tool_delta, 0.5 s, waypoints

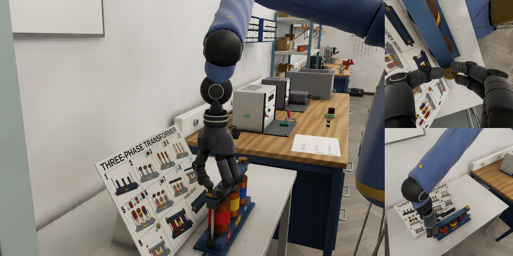R 60 386 812, 1 100 -1, 60 -1 -80, 15, tips 0 -20 158, 15 12 159, -15 23 162. Base. Camera 551, 0 26 97, 100 -1 0

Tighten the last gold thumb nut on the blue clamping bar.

R497501501500500502518t500490500i500516500m500509499 B499500500
